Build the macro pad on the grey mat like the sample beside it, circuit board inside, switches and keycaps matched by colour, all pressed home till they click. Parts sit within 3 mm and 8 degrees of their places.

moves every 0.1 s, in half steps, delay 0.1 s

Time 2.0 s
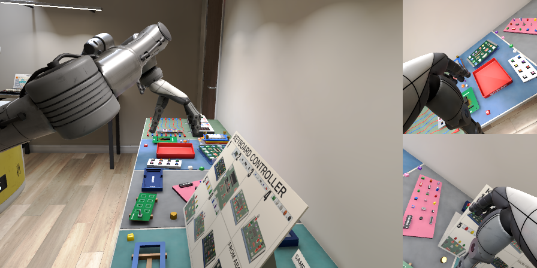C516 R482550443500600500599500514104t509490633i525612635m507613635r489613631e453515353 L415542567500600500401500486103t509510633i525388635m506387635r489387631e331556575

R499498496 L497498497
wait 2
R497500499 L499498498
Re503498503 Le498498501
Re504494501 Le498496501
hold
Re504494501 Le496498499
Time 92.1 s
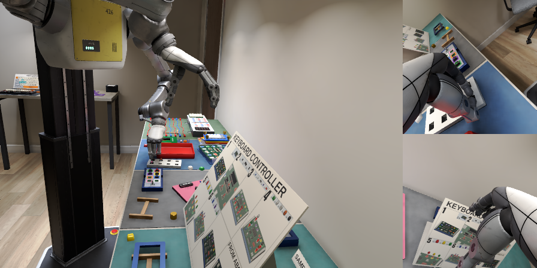C516 R494528434506600499599494486104t509490633i525612635m507613635r489613631e399455387 L449611534500600495496505600000t518459623i519439625m507453580r489456571e450534644

Lt500497499i500504498m500500499r500500499
Lt500495498i501505497m500500496r500500497
Lt500495498
L500496500t500495498i501505497m500500497r500500497
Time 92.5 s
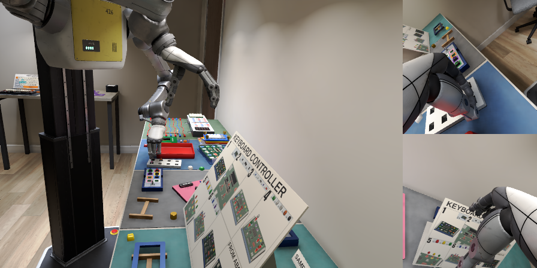C516 R494528434506600499599494486104t509490633i525612635m507613635r489613631e399455387 L449611534500600495496505600000t519456622i519442624m507453578r489456570e450534644

L500492500i501505498m500500497r500500497
L498486501m500500497r500500497
L498480501t500495498m500500497r500499497
L498472501m500500497r500499497
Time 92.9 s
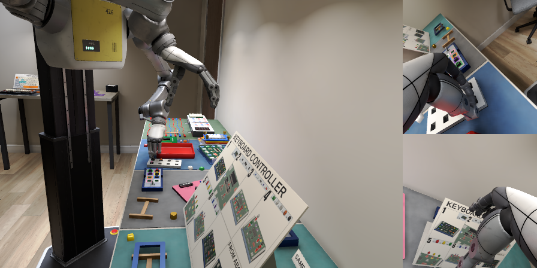C516 R494528434506600499599494486104t509490633i525612635m507613635r489613631e399455387 L450610534500600495496505600000t519456622i520442624m507453574r489456566e451534644

L502462487498508501500
L507448466498524501500m500500497r500499498
L514446440498544501500
L522456421498562501500
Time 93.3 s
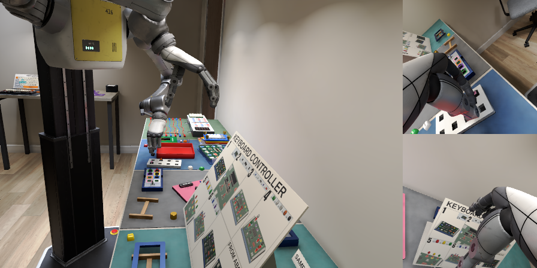C516 R494528434506600499599494486104t509490633i525612635m507613635r489613631e399455387 L450603531500600494503506600000t519456622i520442624m507453570r489455563e459531643

L526470409499572503500e681452367
L528484402499578503500e661450346
L523492399499580503500e650432320
L523496401499578504500e641406294
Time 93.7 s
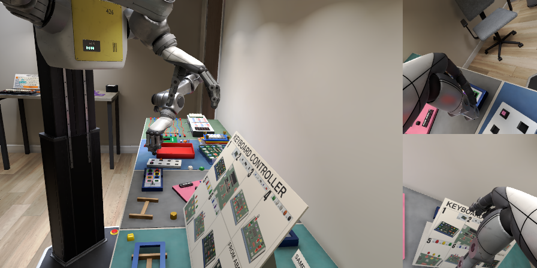C516 R495529434506600499599494486104t509490633i525612635m507613635r489613631e399455387 L455597514497600494548507587000t519456622i520442624m507453569r489455562e492523618

L528498402499576504500e612396282
L532510401501574502500e560436296
L527518404501572502500e512484323
L513526426499556504500e484518366
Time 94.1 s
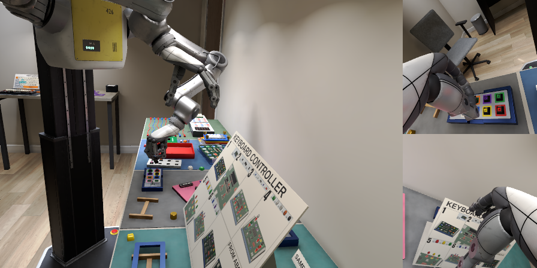C516 R494528434506600499599494486104t509490633i525612635m507613635r489613631e399454387 L461598494493600496586508550000t519456622i520442624m507453569r489455562e513508578

L507528451499536504500
L504520480500518500500
hold
hold
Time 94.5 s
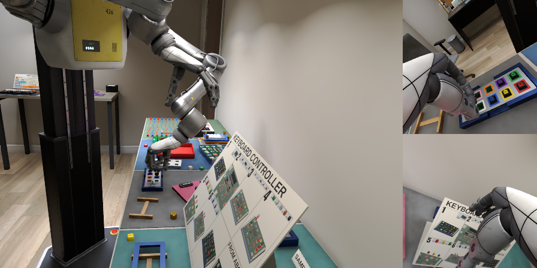C516 R494528433506600499599494486104t509490633i525612635m507613635r489613631e399454387 L463603482490599499597510522000t519456622i520442624m507453569r489455562e509511559

L499500503
L498502501501498502500
L498510501502496506500
L498516501503494509500
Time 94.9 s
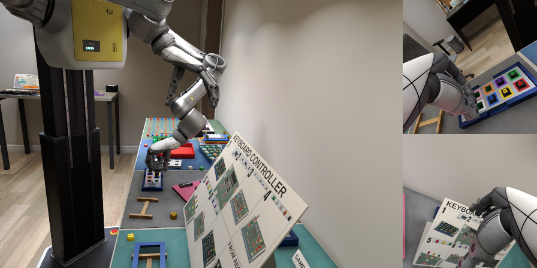C516 R494528434506600499599494486104t509490633i525612635m507613635r489613631e399454387 L463604483490599499597510522000t519456622i520442624m507453569r489455562e509511559

L498516501503494509500
L498514501503494508500
L501512502
L499512503
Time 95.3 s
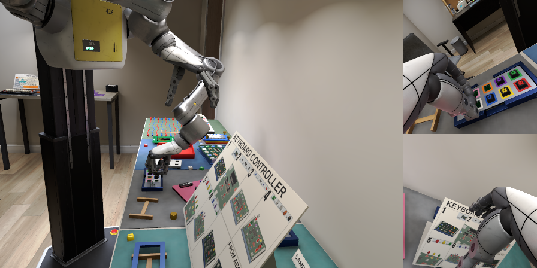C516 R494528433506600499599494486104t509490633i525612635m507613635r489613631e399454387 L463607482484599500595516527000t519456622i520442624m507453569r489455562e507515559

L499510503
L501506502
L501502502
L501502502
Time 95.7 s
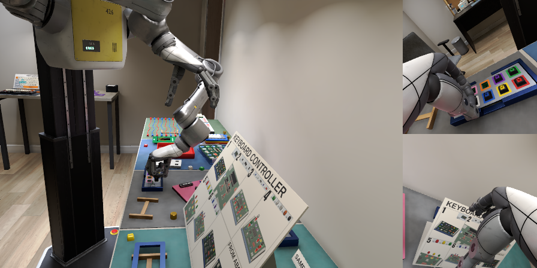C516 R494528433506600499599494486104t509490633i525612635m507613635r489613631e399454387 L463609482483599501595516527000t519456622i520442624m507453569r489455562e506517558

L498500501
L496500499502500499500
L497500499506502500500
L500502500512502498500
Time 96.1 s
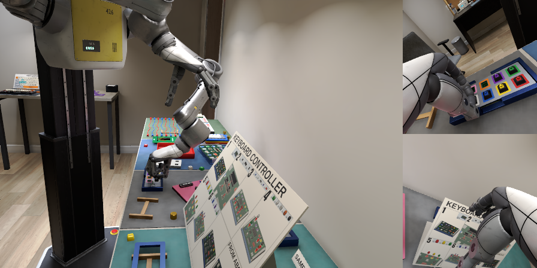C516 R494528434506600499599494486104t509490633i525612635m507613635r489613631e399454387 L463610482483599501595516527000t519456622i520442624m507453569r489455562e506517558

L499508498522500497500
L499514498528500495500e486494439
L497520499520502495500
L498524501
